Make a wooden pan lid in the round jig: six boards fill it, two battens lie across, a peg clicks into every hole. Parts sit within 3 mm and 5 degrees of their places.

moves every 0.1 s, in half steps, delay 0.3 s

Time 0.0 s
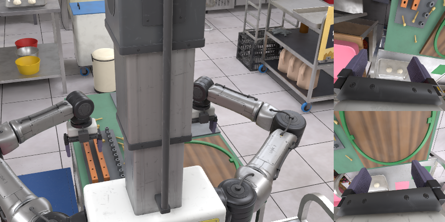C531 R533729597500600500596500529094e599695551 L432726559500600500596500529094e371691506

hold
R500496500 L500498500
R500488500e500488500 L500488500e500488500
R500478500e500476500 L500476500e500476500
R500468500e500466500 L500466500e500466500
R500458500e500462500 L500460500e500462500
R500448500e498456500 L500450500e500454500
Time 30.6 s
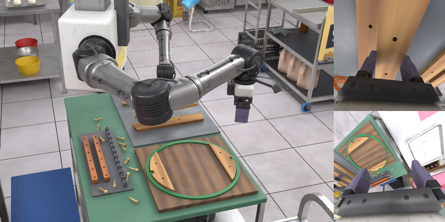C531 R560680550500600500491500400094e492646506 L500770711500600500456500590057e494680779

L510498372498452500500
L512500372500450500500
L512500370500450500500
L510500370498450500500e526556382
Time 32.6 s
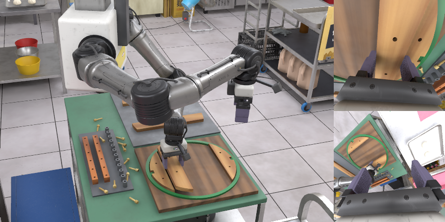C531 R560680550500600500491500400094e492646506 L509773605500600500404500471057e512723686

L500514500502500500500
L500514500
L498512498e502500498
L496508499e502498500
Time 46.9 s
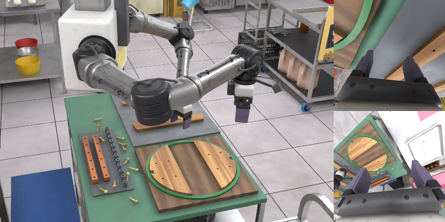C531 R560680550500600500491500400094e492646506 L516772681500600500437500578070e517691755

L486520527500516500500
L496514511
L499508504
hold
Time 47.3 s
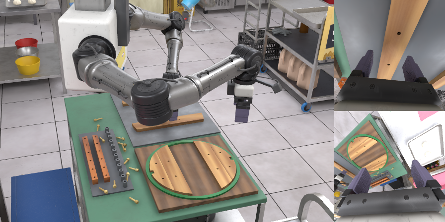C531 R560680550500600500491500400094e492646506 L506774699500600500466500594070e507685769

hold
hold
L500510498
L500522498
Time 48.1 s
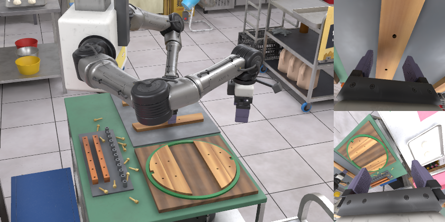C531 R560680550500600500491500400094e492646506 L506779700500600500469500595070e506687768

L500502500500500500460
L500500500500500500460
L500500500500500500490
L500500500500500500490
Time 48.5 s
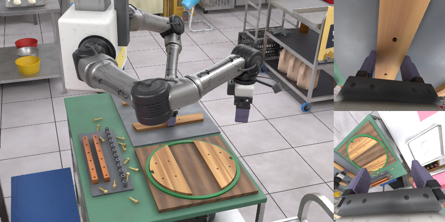C531 R560680550500600500491500400094e492646506 L506782700500600500469500595057e507689767

L500500500500500500490
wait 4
L500484500
L500466500
L503448493500498500500
L507440483500492500500
L518456452500476500500
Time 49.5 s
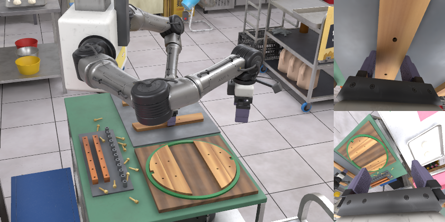C531 R560680550500600500491500400094e492646506 L506781700500600500469500595057e507688767

L527480422500460500500e547524445
L534494395500448500500
L540498381500442500500
L542500377500440500500
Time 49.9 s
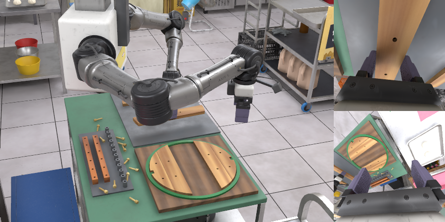C531 R560680550500600500491500400094e492646506 L507770696500600500461500592057e508685767

L542500379500440500500
L542498379500440500500
L542498377498440498500e528538392
L542498377498440498500
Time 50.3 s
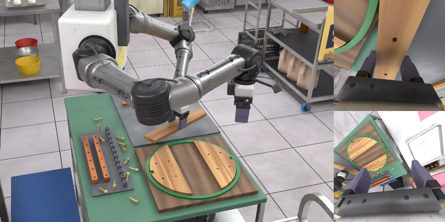C531 R560680550500600500491500400094e492646506 L516770671500600501426500568057e520696748

L542500379500438500500
L540500379500438500500
L540498381500442498500
L537502396500448498500
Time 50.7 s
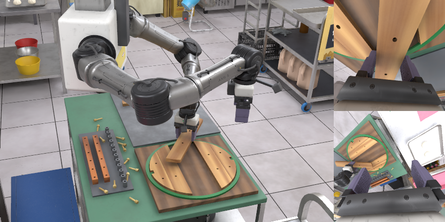C531 R560680550500600500490500400094e492646506 L525770645500600500404500528057e526705724

L530506416500458498500
L518514450500474498500
L508520478498488498500
L506516497
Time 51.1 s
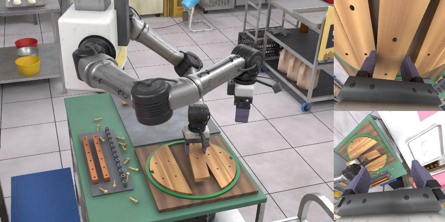C531 R560680550500600500491500400094e492646506 L533770620499600501401499484057e526710700

L502508502500500500500
L502502500
hold
hold
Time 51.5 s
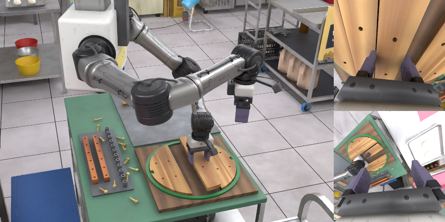C531 R560680550500600500491500400094e492646506 L536773612500600500404500471057e524712692

hold
L500504500
L500510502
L500514502
L502514502
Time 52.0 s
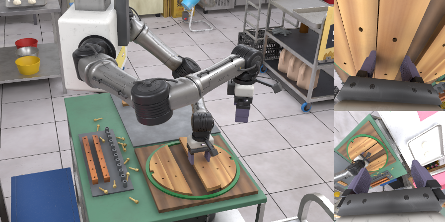C531 R560680550500600500491500400094e492646506 L536774612500600500404500471057e524713692

L504512501
L504508501
L504504499
L502502500
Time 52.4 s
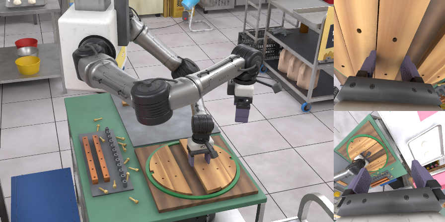C531 R560680550500600500491500400094e492646506 L536777613500600500404500471057e523713692

hold
hold
hold
L500500500500498498510
L500500500500498498507
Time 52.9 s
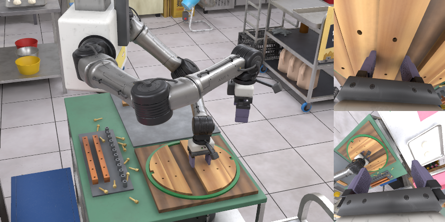C531 R560680550500600500491500400094e492646506 L537778613500600500404500471057e523714691

L500500500500500500500
hold
hold
hold
L500488502
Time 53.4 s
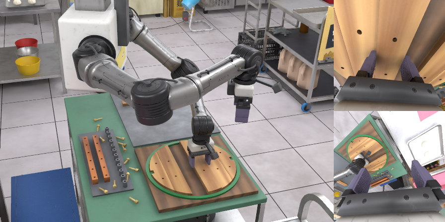C531 R560680550500600500491500400094e492646506 L537778613500600500404500471060e523714691

L501466504500502500500e516482509
L495460519500506500506
L486474545500514500500
L473490578500522502500
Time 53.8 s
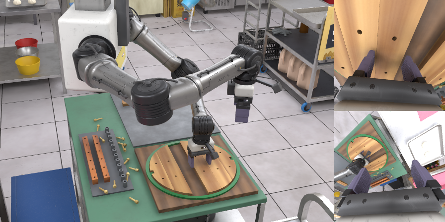C531 R560680550500600500491500400094e492646506 L537777613500600500404500471064e523714692

L463498604502530502500
L459500617502534500500
L458502623500538500500
L458502623500538502500e484472618
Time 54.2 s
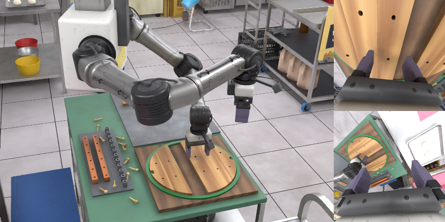C531 R560680550500600500491500400094e492646506 L534771622500600500402500481070e526711703

L458502623500536502500e479466615
L458502623500536500500e471462613
L456502623500538500500
L458500623500538502500
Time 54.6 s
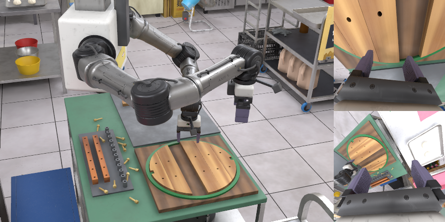C531 R560680550500600500491500400094e492646506 L525771648500600500400500508070e523707728

L458502621502536502500
L458502621502536500500
L458502621500536500500
L458500623500536502500
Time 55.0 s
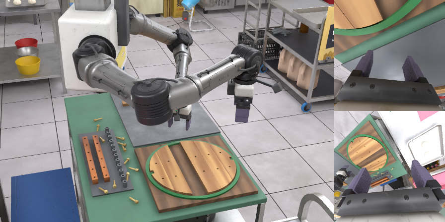C531 R560680550500600500491500400094e492646506 L516771675500600500406500535070e515698752

L458500623500536502500
L458500621500536500500
L458502621500536500500
L458502621500538500500
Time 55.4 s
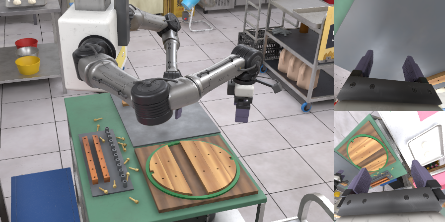C531 R560680550500600500491500400094e492646506 L507771701500600500419500559070e500686773

L458500623502538500500
L458500623502536500500
L458502621500536500500
L464506606500532500500
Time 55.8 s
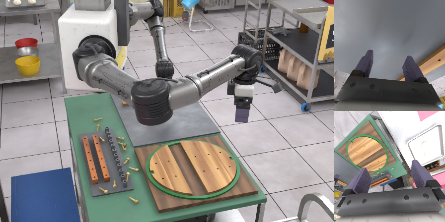C531 R560680550500600500491500400094e492646506 L497771728500600500439500579070e480672787

L472514584500526500500
L483520554500518500500
L492518524
L497514507
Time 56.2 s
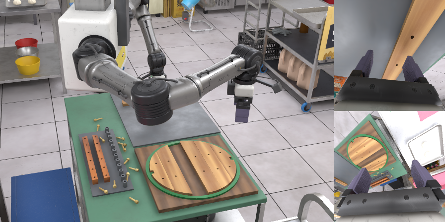C531 R560680550500600500491500400094e492646506 L489772753500600500461500592070e461660793

hold
hold
hold
L502510500
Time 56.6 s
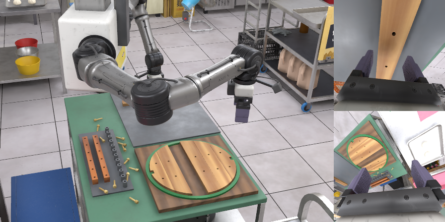C531 R560680550500600500490500400094e492646506 L486776760500600500469500595070e460659793

L502522500
L500528498
L498526498500500500460
L498516500500500500460
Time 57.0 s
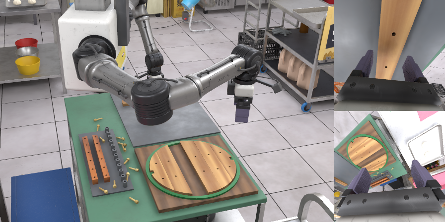C531 R560680550500600500491500400094e492646506 L486777760500600500469500595070e461660793

L500508500500500500460
L500502502500500500460
L500500500500500500460
L500500500500500500490
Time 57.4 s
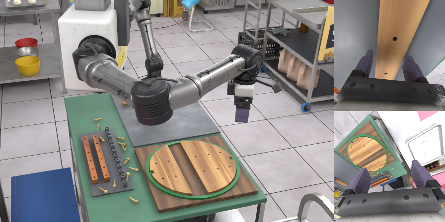C531 R560680550500600500491500400094e492646506 L486782760500600500469500595068e465663792

L500500500500500500490
L500500500500500500490
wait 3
L500486500
L500468500
L501448496500498500500
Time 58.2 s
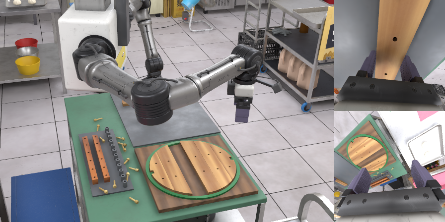C531 R560680550500600500491500400094e492646506 L486782760500600500469500595057e465664792

L505438485500496500500
L513454455500488500500
L519478424502478498500
L526494394502470498500
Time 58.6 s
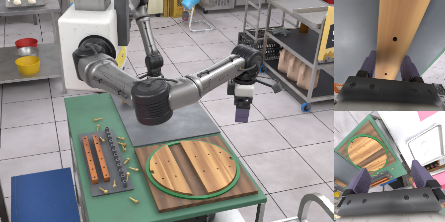C531 R560680550500600500491500400094e492646506 L486776760500600500468500595057e460659793

L530498379500466498500
L531498375500464498500
L531498375500464498500e599570461
L529498375499464496500e603572448
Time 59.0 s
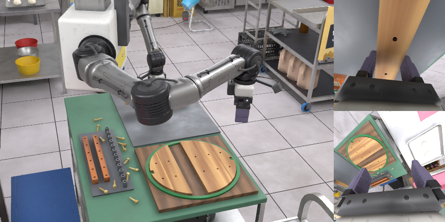C531 R560680550500600500491500400094e492646506 L490769745501600501454500589057e464662793

L531498375499464496500
L529498373498464498500
L529498375498464498500
L531498375497464496500
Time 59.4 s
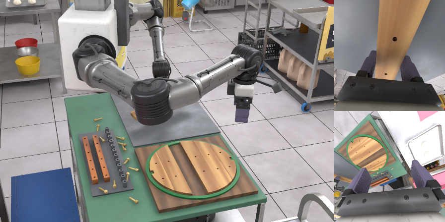C531 R560680550500600500490500400094e492646506 L497769718503600502432501573057e485677784

L531498375497464496500
L529498375500464498500e564564391
L529498375499464496500e557558385
L531498375497464496500e545554385
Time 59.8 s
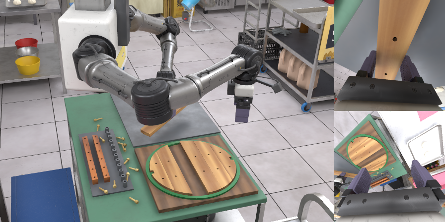C531 R560680550500600500491500400094e492646506 L503769690505600501415503552057e503694767

L531498375497464496500e535550384
L531498375497464496500e526544382
L531498375497464496500e518536379
L529498375497464496500e510530381
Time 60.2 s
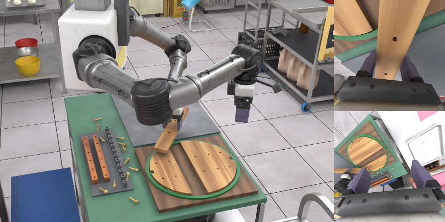C531 R560680550500600500491500400094e492646506 L510769663507600502404506526057e515708742

L529496375495464497500e503524380
L530498379495466495500e498518383
L529500387497468494500e495510387
L521506413497474496500
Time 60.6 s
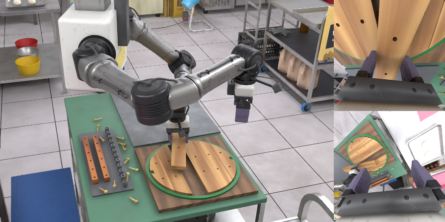C531 R560680550500600500490500400094e492646506 L517768636508600503400508499057e519716716

L514514443498484498500
L508518476498492498500
L503516493
L500510502
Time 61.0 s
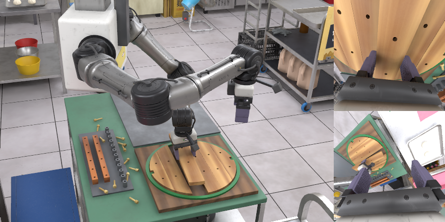C531 R560680550500600500491500400094e492646506 L522769612510599503404510475057e518719692

hold
hold
hold
L502506500502500500500
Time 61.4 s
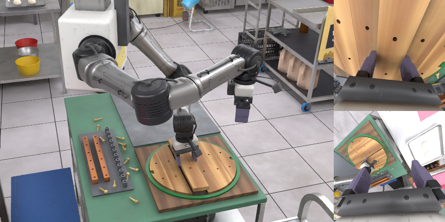C531 R560680550500600500491500400094e492646506 L523772609510599503405510471057e517720689

L502512500
L500514500
L498512500
L498506498
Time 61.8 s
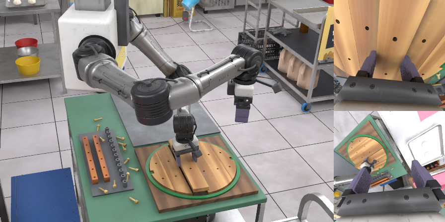C531 R560680550500600500491500400094e492646506 L523773609510599503405511471057e517720689

L496502499
L496500499499500506500
L500502500496500511500
L502504500496500513500
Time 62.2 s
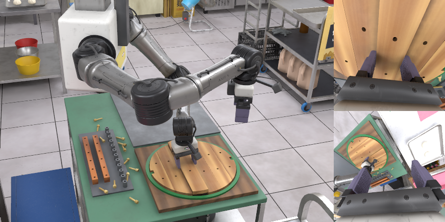C531 R560680550500600500491500400094e492646506 L523775609510599503405511471057e516721688

L500504500496500513500
L500506500
L500510500
L500510500
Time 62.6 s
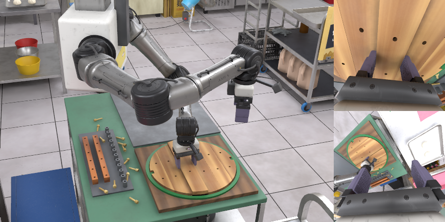C531 R560680550500600500491500400094e492646506 L522776609503600501404503471057e515721689

hold
hold
hold
L500500500500500500510
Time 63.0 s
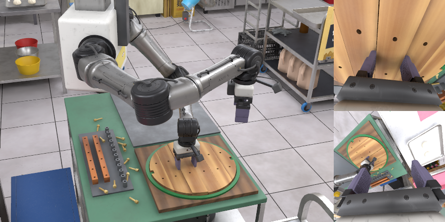C531 R560680550500600500491500400094e492646506 L523778609500600500404500471057e515722690

L500500500500500500507
hold
hold
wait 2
L500492500
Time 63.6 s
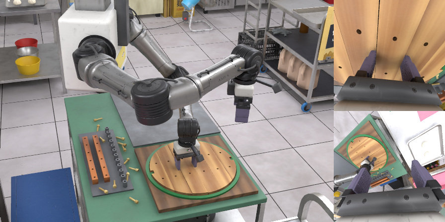C531 R560680550500600500491500400094e492646506 L523778609501600500404501471063e515722689

L500480500
L500458500
L500434500
L502428500
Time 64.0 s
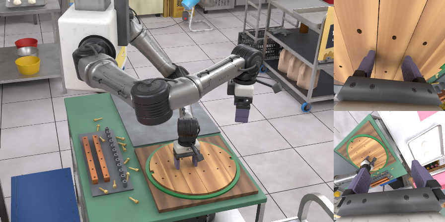C531 R560680550500600500491500400094e492646506 L522776609501600500404501471064e515722689

L502442500
L500466500
L500486500
hold
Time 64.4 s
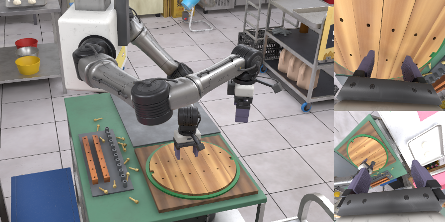C531 R560680550500600500491500400094e492646506 L523763609501600500404501471064e518719690

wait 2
B499502495
B498505486
B496510475
B494514465
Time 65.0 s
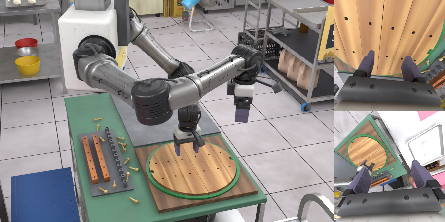C531 R560680550500600500491500400094e492646506 L523760609501600500404501471064e519717690

B492518455
B489521447
B487524439
B485527433
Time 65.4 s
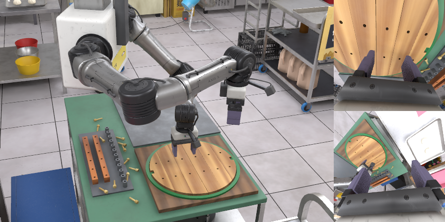C531 R552680546500600500484500401094e482646506 L519760607501600500403501478064e521717688

B481528428
B478528424
B477528421
B475528420
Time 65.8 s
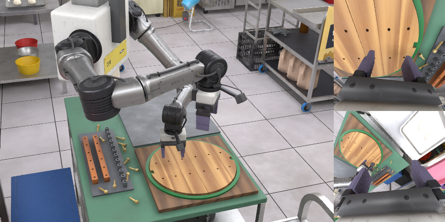C531 R529680537500600500466500406094e453646511 L507760603501600500400501495064e524717683

B472526420
B471523422
B472521425
B473518429
